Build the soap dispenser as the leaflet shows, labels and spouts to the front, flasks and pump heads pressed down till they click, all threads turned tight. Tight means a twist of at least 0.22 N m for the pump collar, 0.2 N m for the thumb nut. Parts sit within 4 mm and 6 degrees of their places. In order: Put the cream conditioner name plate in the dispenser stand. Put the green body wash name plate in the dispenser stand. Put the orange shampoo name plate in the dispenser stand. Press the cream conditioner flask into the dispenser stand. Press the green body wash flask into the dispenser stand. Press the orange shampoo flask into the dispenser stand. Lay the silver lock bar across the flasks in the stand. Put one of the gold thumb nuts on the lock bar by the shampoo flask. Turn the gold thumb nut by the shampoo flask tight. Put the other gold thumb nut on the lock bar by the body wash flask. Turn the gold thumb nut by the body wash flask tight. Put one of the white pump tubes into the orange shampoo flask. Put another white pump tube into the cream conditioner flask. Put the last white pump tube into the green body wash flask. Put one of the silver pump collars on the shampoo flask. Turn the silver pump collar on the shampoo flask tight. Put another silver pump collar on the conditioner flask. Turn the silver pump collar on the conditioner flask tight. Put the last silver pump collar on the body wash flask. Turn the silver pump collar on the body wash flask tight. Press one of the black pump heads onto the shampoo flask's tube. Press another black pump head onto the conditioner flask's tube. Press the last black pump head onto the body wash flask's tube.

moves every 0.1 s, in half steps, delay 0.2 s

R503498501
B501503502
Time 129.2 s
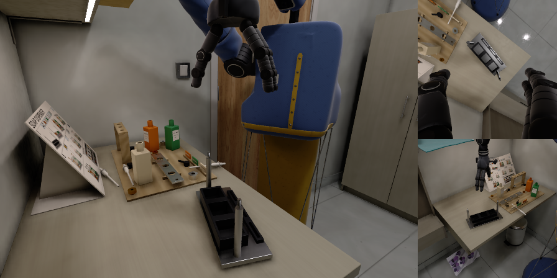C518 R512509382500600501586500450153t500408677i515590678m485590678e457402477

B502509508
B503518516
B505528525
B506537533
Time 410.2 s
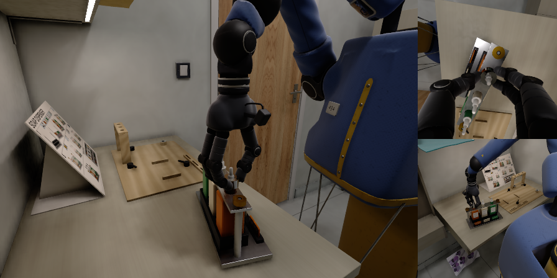C518 R512557360502600499416501445023t500477676i515522677m485521677e542402450

hold
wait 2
R504500500500520500500
R504500500500542500500t500513496i500489496m500490497
R504500498500570500500t500511497i500490497m500491498
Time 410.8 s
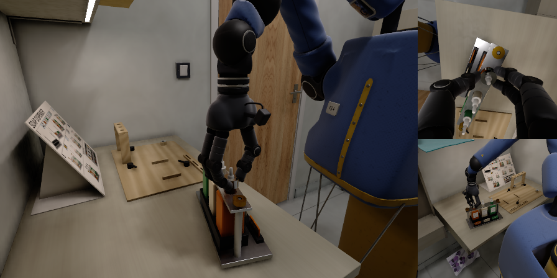C518 R512557360501600499413501450023t500477676i515522677m485521677e541403450

R504500498500592500500t500509497i500492497m500492498
R504500498500602500500t500508498i500493498m500493498e458524518
R503500496500604500500t500508498
R503500496500604500500t500507498i500494498m500494498
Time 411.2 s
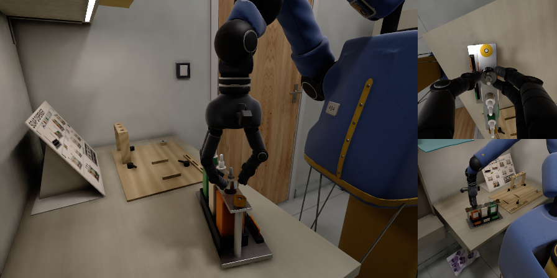C518 R512557360501600498401501510024t500476676i515522677m485521677e534407455

R501502497500604500500e459530513
R501502497500604500500
R501500497500604500500m500495499
R499500498500602500500e464530508
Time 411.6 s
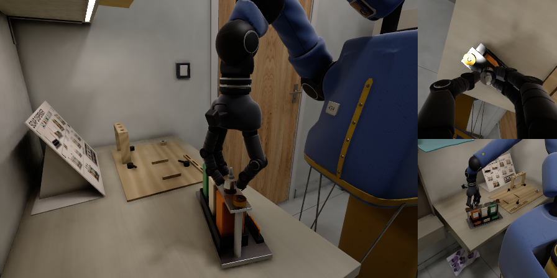C518 R512557360499600499437501577024t500475676i515522677m485521677e525412458

R499502498500602500500
R500502500500602500500e468532504
R500500500500602500500
R500502500500600500500
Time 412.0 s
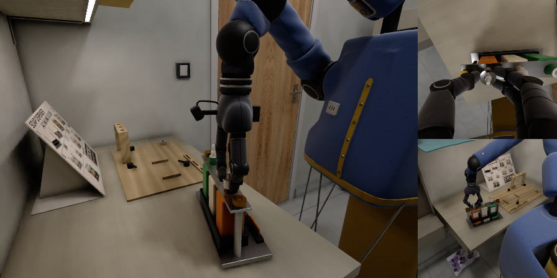C518 R512557360499600499508501600024t500475676i515522677m485521677e518418461

R498502501500598500500e471532502
R498502501502598499500i500495499
R501502502503598501500
R499502503501598502500e473532501
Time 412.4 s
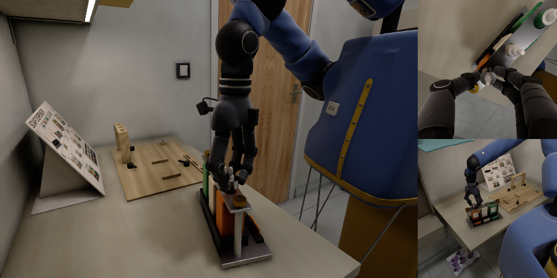C518 R511557360499600500574501567024t500475676i515522677m485521677e512425462

R499502503500598500500
R502502504500598500500e472534503
R502502504502600499500
R502502504502598499500e476532502
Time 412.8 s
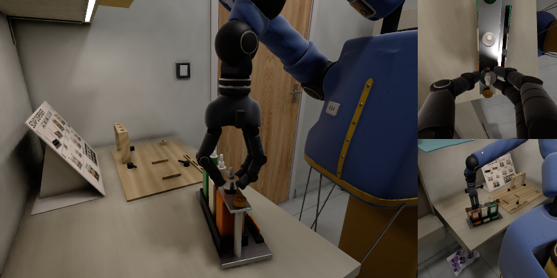C518 R511557360499600501600501500024t500476676i515522677m485522678e506432463

R502502504500598500500
R504502503501598502500
R504502503502598499500e479534502
R504502503502598499500
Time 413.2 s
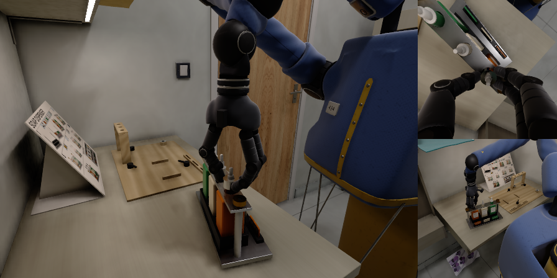C518 R511557360500600501573500432024t500476676i515522677m485522678e500439465

R504502503500600500500
R505502502500598500500e480532504
R505502502500598500500
R504502500502598499500
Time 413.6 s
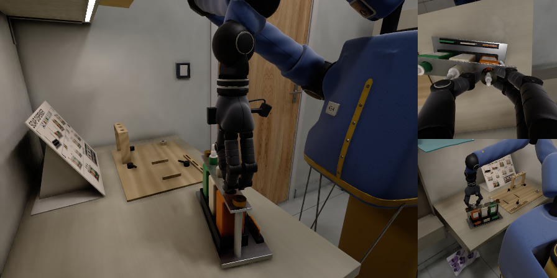C518 R511557361501600500508500400024t500476676i515523678m485523678e496445466

R504502500502594499500e484530500
R504502500500570500500
R504502500500532500500
hold
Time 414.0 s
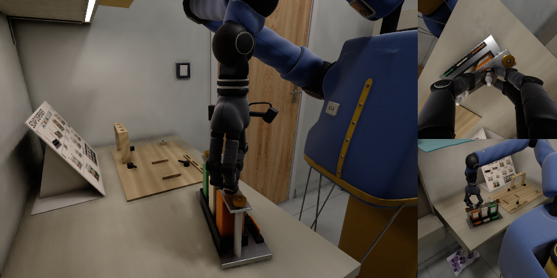C518 R512558361501600499446500416024t500477676i515523678m485523678e493451467

hold
R504500498502494499500t500504499i500495499m500495499e507488496
R504500498503488501500t500501500i500499500m500498500e513476495
R504498498501470502500t500499500i500501500m500501500
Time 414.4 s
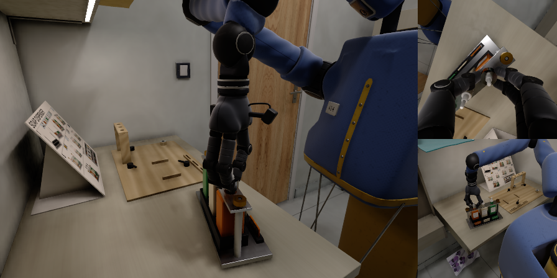C518 R512558361502600499444501417024t500476676i515523678m485523678e494450467

R503496501501450502500t500498500i500502500m500503500
R502496499500428500500t500497500i500503500m500504500e513478500
R502494499500410500500t500496500i500503500m500504500
R502494499499402503500
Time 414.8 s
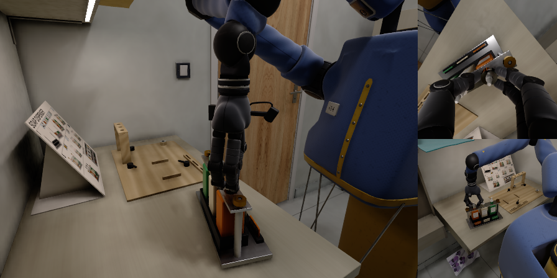C518 R512557361501600500476500403029t500474676i515526678m485526678e497445466

R501496497499402503500e517472498
R499496498501402502500t500498500m500501500
R499496498500404500500e518472500
R499498498500402500500
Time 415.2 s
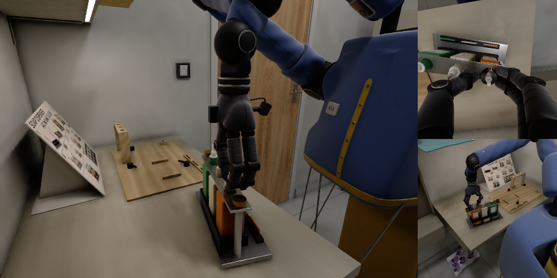C518 R511557361500600500547500412035t500471676i515528678m485528678e501438465

R501498497500402500500
R503498496500402500500e520474496
R503498496498402501500
R503498496500404500500e523472492
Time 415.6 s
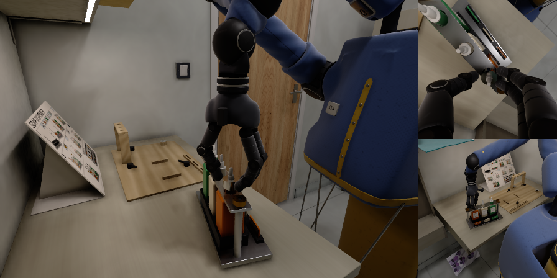C518 R511557360501600500595499468036t500470676i515528678m485529678e505432465

R503498496500402500500
R503498496501402502500
R504498498501402502500e528470489
R504496495500404500500
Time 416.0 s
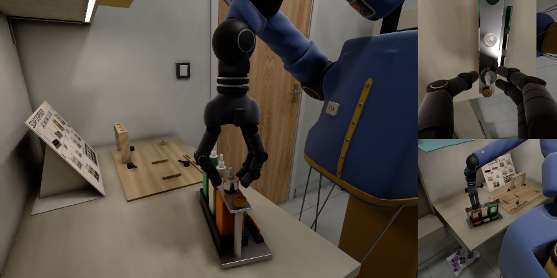C518 R511557360500600500592499540036t500470676i515528678m485529678e511426463

R504496495500402500500e528472489
R503498496498400501500
R504498498500398500500e533470489
R504496500500398500500
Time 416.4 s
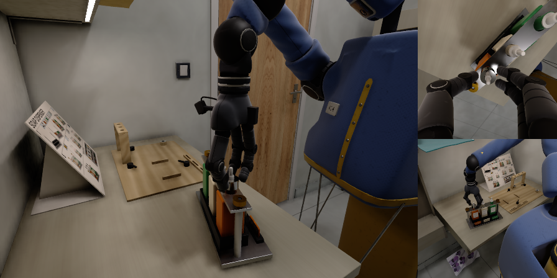C518 R511557360500600500541500591036t500470676i515528678m485529678e518419460

R505496497500398500500e535470486
R504498498500398500500
R504498500500398500500
R505500502500396500500e536476483
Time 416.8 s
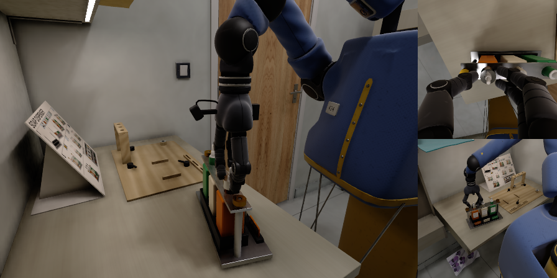C518 R512556359500600501465500594036t500470676i515529678m485529678e526412456

R503500501500396500500
R504500500500398500500
R504500500500398500500e539478479
R503500501500398500500
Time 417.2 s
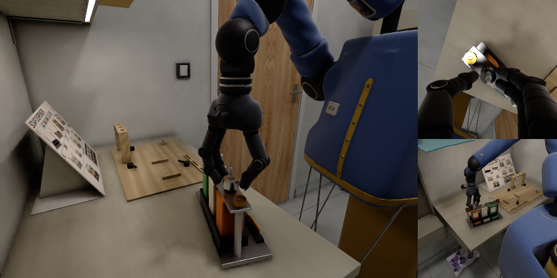C518 R512557360500600501410500543036t500470676i515529678m485529678e535406453

R503500501500406500500
R501500502498440501500
hold
R502498499500498500500
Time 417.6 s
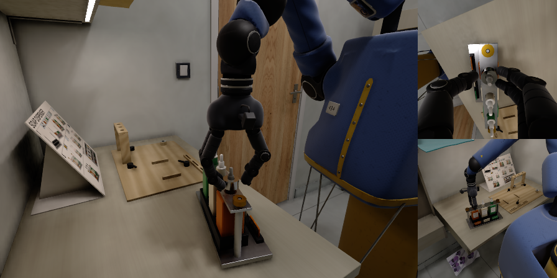C518 R512558360500600500402500480036t500470676i515529678m485529678e542402449

hold
Rt500504500i500495500m500495500
R502496499500502500500t500505500
R502496499500504500500i500495500m500495500
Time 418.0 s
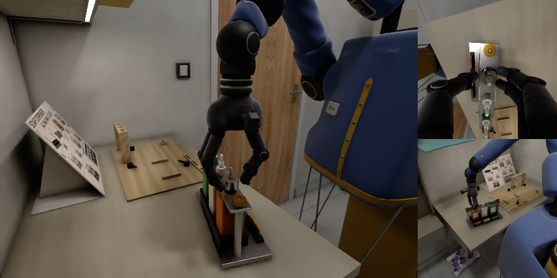C518 R512558360500600500402500479035t500470676i515528678m485528678e542402449

R502498499500506500500t500505500i500499500m500496500
R504498498500510500500t500501499i500498499m500498499
R504498498500518500500t500504498i500495498m500497498
R502498499500528500500t500504498i500494498m500496498e491506500
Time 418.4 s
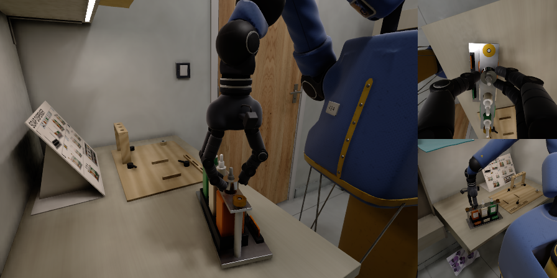C518 R512557360500600500401500484027t500475677i515525678m485524678e542403449

R502498499500546500500t500505499m500495499
R504498498500566500500
R501500497500584500500
R501498497500596500500t500506498i500494498m500495498
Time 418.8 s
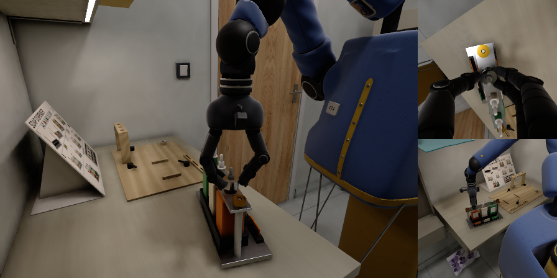C518 R512558360500600500402500518025t500476676i515524678m485523678e538405451

R501500497500600500500t500507497i500493498m500495498e458528515
R501500497500602500500
R501498497500602500500i500495499m500496499
R499500498500602500500t500507498e459530513
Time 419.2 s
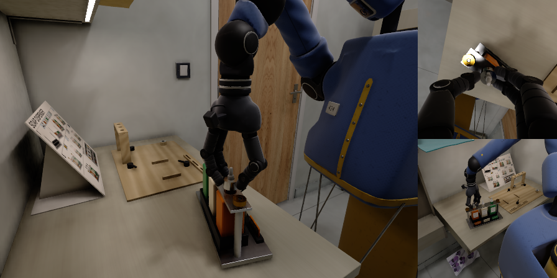C518 R512558360500600500439500580025t500476676i515523678m485522677e529410455

R499498498500602500500
R501498497500604500500
R500500500500602500500e463534511
R500500500502602499500
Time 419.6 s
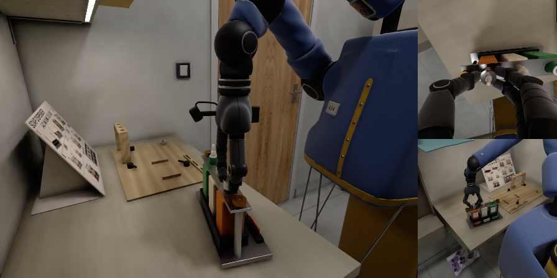C518 R512558359500600500513500599025t500476676i515523678m485522677e520417459

R500500500500602500500
R498500501500600500500e467532511
R501500502500598500500
R501500502500598500500
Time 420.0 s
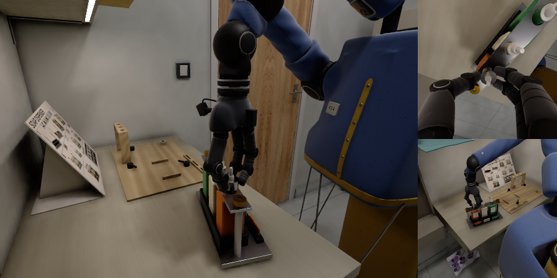C518 R511558360501600499578500563025t500475676i515523678m485522677e513424462

R501500502500598500500e472534506
R501500502502598499500
R504500503502598499500e477530503
R504500503500598500500
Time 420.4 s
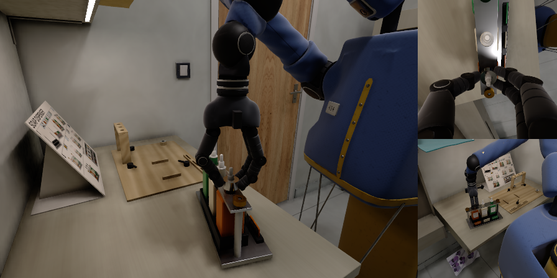C518 R511558360501600499600499494025t500476676i515523678m485523678e506431464

R504500503501598502500
R504500503500596500500e479530502
R504500500500596500500
R505500502500598500500
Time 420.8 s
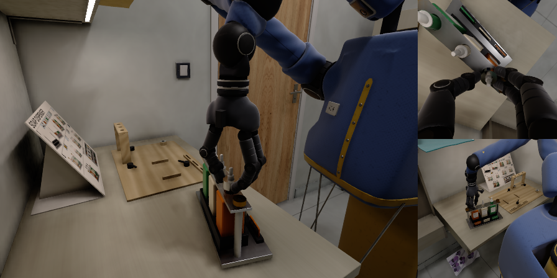C518 R511558360500600499570499429025t500476676i515523678m485523678e502437466

R504500500500598500500e481530499
R504500500502598499500
R506500499502598499500e485528497
R506500499500598500500
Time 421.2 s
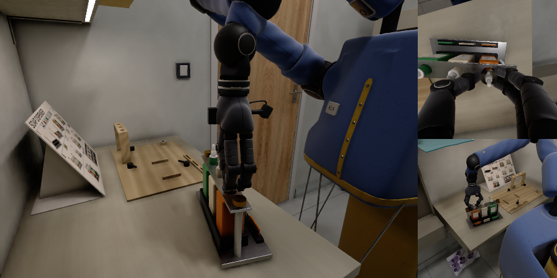C518 R511558361500600499504499400025t500477676i515524678m485523678e497443466

R506500499500594500500e486526496
R504500498500560500500
hold
hold
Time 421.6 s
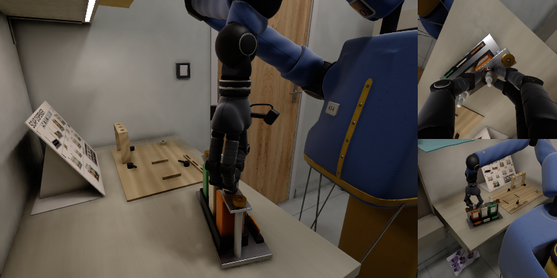C518 R512558361500600499444499417025t500476676i515524678m485523678e495448467

R504500498502500499500
hold
hold
R504498498501496502500t500505499e504492500
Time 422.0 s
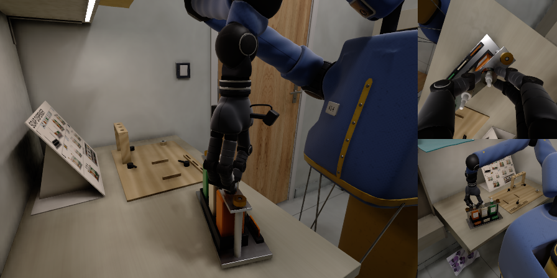C518 R512558361500600500443500418024t500477676i515524678m485523678e495448466

R504498498501490502500t500502500i500498500m500498500e514476497
R504498498500472500500t500499500i500501500m500501500e522462499
R503496501500450500500t500498500i500502500m500502500
R500494500500428500500t500497500i500503500m500504500e516474500
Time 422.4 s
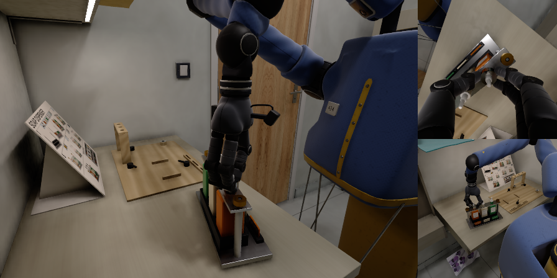C518 R512558361500600500452500412026t500476676i515524678m485523678e498443466

R499494498500412500500t500497500i500503500m500503500
R501494497500404500500e520472499
R500496500501402502500t500498500m500502500
R501496497501404502500t500498500e508490498
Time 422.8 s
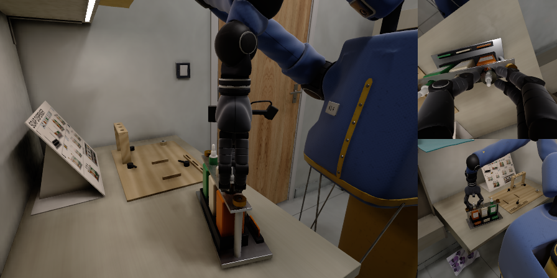C518 R512557361500600500512500401033t500472676i515528678m485527678e502436466

R501498497500410500500t500498500i500501500
R499498498500412500500m500501500
R501498497500410500500e519476492
R503498496501404502500
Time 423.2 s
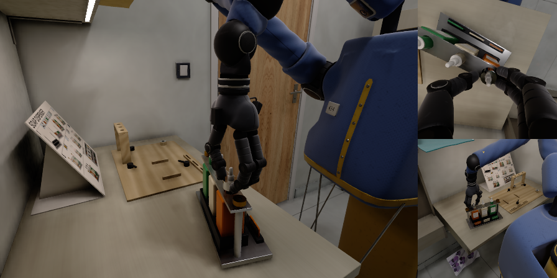C518 R511557361500600499573499432036t500470676i515529678m485528678e505433465

R503496496501402502500
R503498496500402500500e525472491
R502498495500404500500
R503498496501402502500
